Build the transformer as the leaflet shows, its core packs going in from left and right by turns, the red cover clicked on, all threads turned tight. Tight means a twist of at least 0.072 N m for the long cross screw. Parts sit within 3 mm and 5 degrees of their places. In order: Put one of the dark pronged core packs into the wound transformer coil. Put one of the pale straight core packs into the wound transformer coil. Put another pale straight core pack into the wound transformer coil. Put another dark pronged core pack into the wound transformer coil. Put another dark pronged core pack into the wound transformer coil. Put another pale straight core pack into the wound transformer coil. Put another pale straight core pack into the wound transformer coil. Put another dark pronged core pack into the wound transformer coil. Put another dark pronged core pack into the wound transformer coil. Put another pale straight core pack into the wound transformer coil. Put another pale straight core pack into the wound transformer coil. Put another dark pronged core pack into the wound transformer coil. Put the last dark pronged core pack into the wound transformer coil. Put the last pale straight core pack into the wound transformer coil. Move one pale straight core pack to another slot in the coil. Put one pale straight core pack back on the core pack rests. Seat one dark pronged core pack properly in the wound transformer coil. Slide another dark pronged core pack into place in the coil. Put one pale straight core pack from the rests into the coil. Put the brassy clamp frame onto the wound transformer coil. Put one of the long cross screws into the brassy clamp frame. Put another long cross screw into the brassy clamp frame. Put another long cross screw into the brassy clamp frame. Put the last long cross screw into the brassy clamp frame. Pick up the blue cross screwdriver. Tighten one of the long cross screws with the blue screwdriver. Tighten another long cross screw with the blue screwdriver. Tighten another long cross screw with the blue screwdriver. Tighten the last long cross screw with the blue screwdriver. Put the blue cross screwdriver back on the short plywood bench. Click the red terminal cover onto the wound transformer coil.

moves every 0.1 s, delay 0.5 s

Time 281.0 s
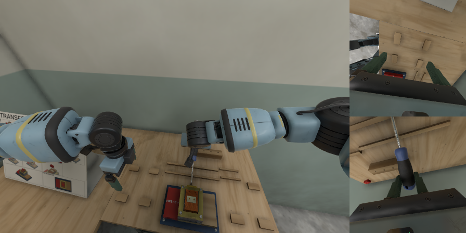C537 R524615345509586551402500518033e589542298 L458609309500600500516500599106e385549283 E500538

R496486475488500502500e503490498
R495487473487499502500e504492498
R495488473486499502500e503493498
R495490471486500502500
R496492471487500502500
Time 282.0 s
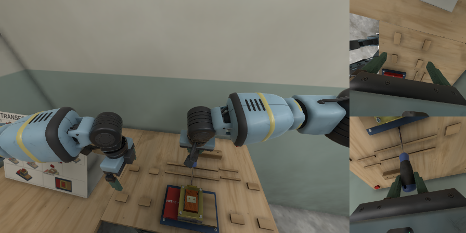C537 R521603328506595530402500518033e592535297 L458610309500600500516500599106e385549283 E500538

R497505479490499501500
R499506487493500501500
R500506494
R500506498498500500500
hold
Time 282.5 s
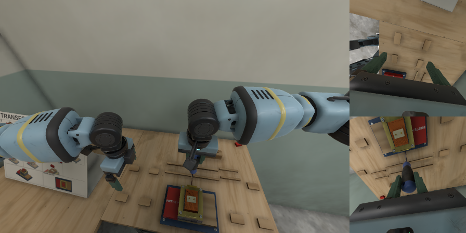C537 R519599314502600509402500518033e593535296 L458610309500600500516500599106e385549283 E500538

R500506499499500500490
hold
hold
hold
hold
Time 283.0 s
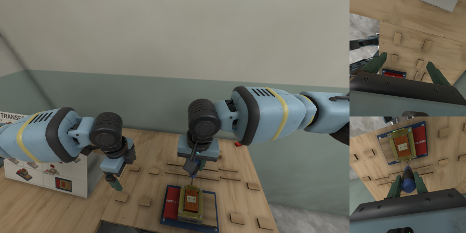C537 R518598308500600501402500518033e593535296 L458610309500600500516500599106e385549283 E500538

hold
R501491499
R501476499499496500500
R499465499499476500500
R499465499499454500500
R499465500499444500500e498487498
R500467500499443500500e498488498
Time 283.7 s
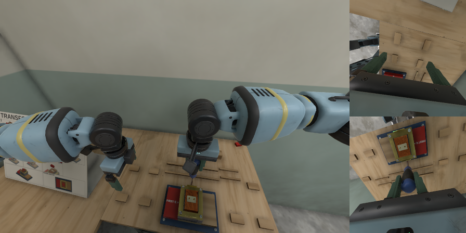C537 R518598308500600501402500518032e593535296 L458610309500600500516500599106e385549283 E500538

R503480495500447500500e503496498
R507494490500451500500e508504498
R510501488500453500500e510509498
R510500488500454500500e511507497
R510501488499454500500e510507497
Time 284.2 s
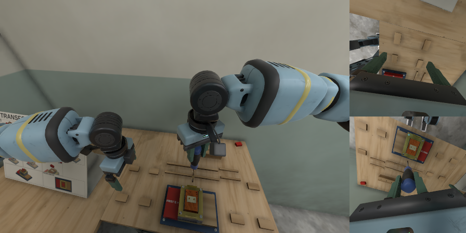C537 R518580307500600500412500452032e593528295 L458609309500600500516500599106e385549283 E500538

R509501489499458500500e509506497
R506501493500474500500
R502500498500490500500
hold
hold
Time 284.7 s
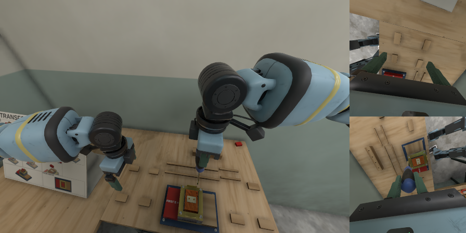C537 R522577302500600501485501401032e597529293 L458609309500600500516500599106e385549283 E500538

hold
hold
R500500501 L500500501 B499500500
R500500504 L500500504 B497500500
R500500506 L500500506 B494500500
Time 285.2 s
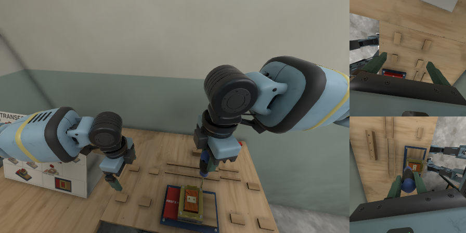C537 R524577299500600500518500402032e600531293 L458609309500600500516500599106e385549283 E500538

R500499505 L500500505 B493500500
R500499502 L500500503 B495500500
hold
hold
hold
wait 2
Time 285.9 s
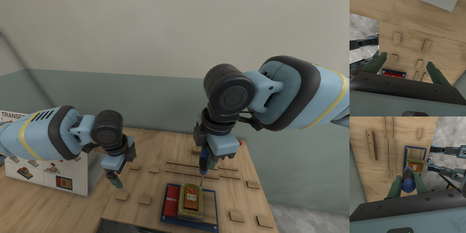C537 R524577301500600500517500402032e600532293 L458609311500600500516500599106e386549284 E500538

hold
hold
hold
hold
hold
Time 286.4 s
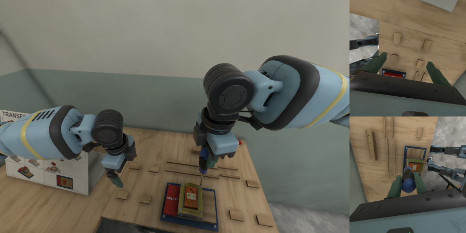C537 R524577302500600500517500402032e600531293 L458609311500600500516500599106e386549284 E500538

R500500500500478500500
R500500500500456500500
R500500499499448500500e498508502
R500499500499447500500
R500500500500447500500e500505501
R500500500500448501500
R501500500500448500500
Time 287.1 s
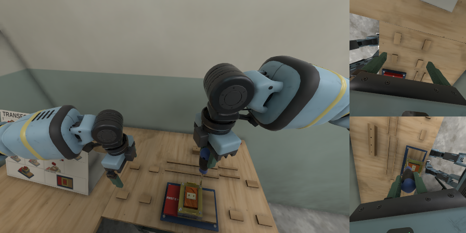C537 R524577302500600500539500408032e600532293 L458609311500600500516500599106e386549284 E500538

R501500500500448500500e499507501
R501500500499447500500e501497499
R501500500499447500500e502492498
R500500501500448501500
R500500501500451501500e500503500
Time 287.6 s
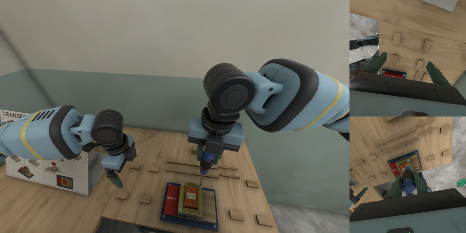C537 R524577302500600500598500482032e599536294 L458609311500600500516500599106e386549284 E500538

R501500500500469500500
R500499500500489500500
hold
hold
hold
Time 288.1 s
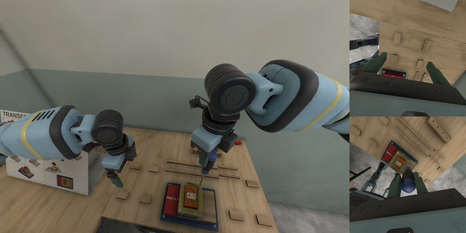C537 R524577302499600500569500572032e600537294 L458609311500600500516500599106e386549284 E500538

R501504499
R501507499
R501509499
R500509499500503499500
R500506500500521499500
R499504500500541500500
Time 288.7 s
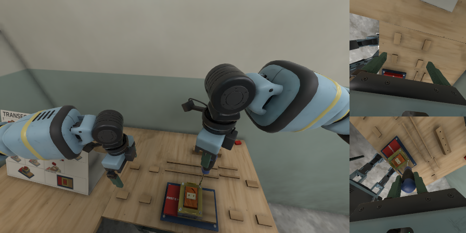C537 R525577302499600500555500584032e600537294 L458609311500600500516500599106e386549284 E500538

R500504500500551500500e502496499
R499504500500553500500e502494499
R499504499500552500500e502495499
R499504499501552500500e502496499
R499504500500553500500e502496499
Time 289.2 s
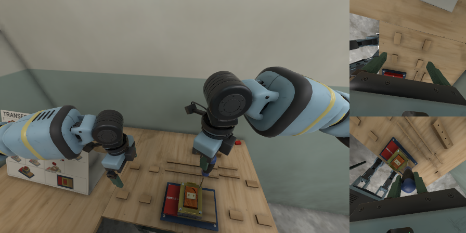C537 R525580302500600500571500570032e600539294 L458609311500600500516500599106e386549284 E500538

R499504501500549500500e499496500
R500504500500530500500
R500504500500512500500
hold
hold
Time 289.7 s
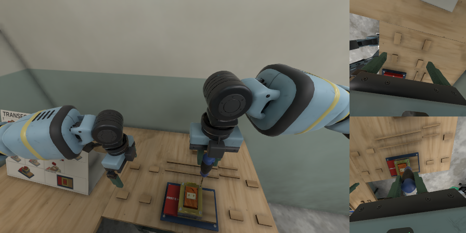C537 R524580302500600501598500479032e600535293 L458609311500600500516500599106e386549284 E500538

R500503500500522500500
R500502500500543500500
R500502500500551500500e501492498
R500502500500553500500
R500502500500553500500
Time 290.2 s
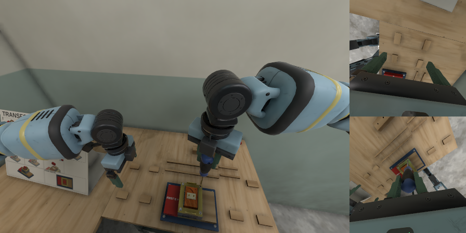C537 R524580301500600500584500445032e600533293 L458609311500600500516500599106e386549284 E500538

R500502500500552500500
R500502501500552500500e501492498
R500501501500553500500
R500501500500553500500
R500501500500552500500
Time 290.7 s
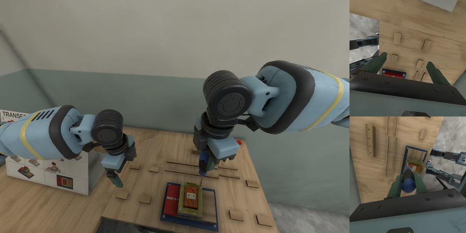C537 R524580302500600500519500402032e600531293 L458609311500600500516500599106e386549284 E500538

R501501500500551500500e499492498
R501501500500552500500
R501501500500552500500e500490497
R501501500500552500500
R500501500500552500500
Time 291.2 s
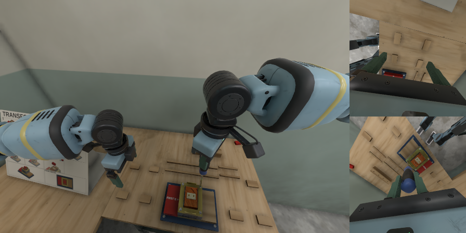C537 R524580302500600500428500431032e600528292 L458609311500600500516500599106e386549284 E500538

R500501500500549500500
R500497500500530500500
R500494500500507500500
R500494500500477500500e501498499
R499497500500454500500e499504502
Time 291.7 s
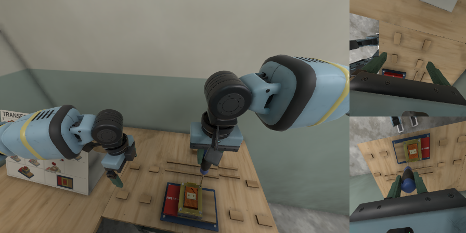C537 R525580302500600500402500521032e600523290 L458609311500600500516500599106e386549284 E500538

R499499500499444500500
R499500500499443500500e500509503
R500501500499443500500
R499500500500442500500
R499500500500443500500e500510503
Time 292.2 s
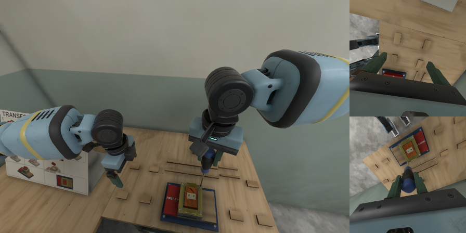C537 R525578302500600500405500532032e600520290 L458609311500600500516500599106e386549284 E500538

R500500499499442500500
R500500499499442500500e500508502
R500500499500442500500
R500499499500442500500e501505501
R500500499499442500500
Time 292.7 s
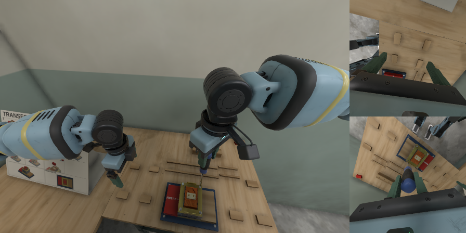C537 R524579302500600500427500432032e600526292 L458609311500600500516500599106e386549284 E500538

R500500500499443500500
R500500500499442500500e499508502
R500500500500442501500
R501500499500441501500
R501500499500442500500e499507501
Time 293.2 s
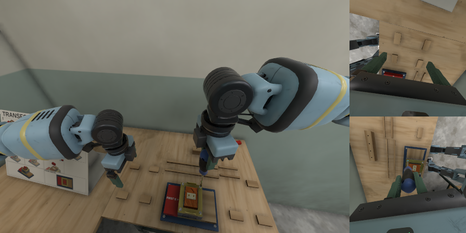C537 R524578301500600500527500404032e600530292 L458609311500600500516500599106e386549284 E500538

R501500500500443500500
R500500500499442500500e499505501
R500500500499442500500
R500499501500442500500
R501500501500446500500e501504500
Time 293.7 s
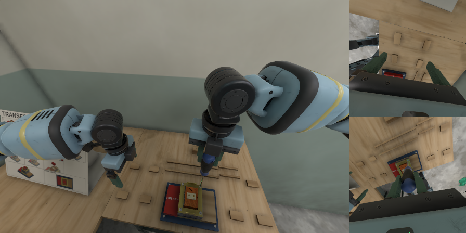C537 R525578301500600500598500480032e600536293 L458609311500600500516500599106e386549284 E500538

R500504500500466500500
R500507500
R500506500499498500500
hold
hold
